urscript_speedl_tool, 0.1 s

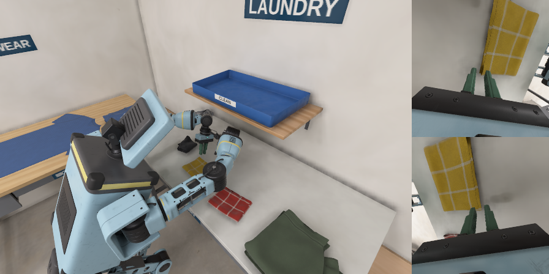R 30 815 835, -35 93 -12, 67 34 66, 19. L -67 818 951, -18 93 -33, -74 -35 -57, 19. Base. Camera 860, -3 59 80, 100 6 0

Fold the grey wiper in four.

speedl(in_tool([0.001, 0.008, -0.052, -0.49, -0.06, 0.02]), a=5) # right
rq_move(202) # right
speedl(in_tool([0.000, -0.001, -0.060, 0.52, 0.04, 0.02]), a=5) # left
rq_move(203) # left
set_base([0.000, 0.000, 0.00])
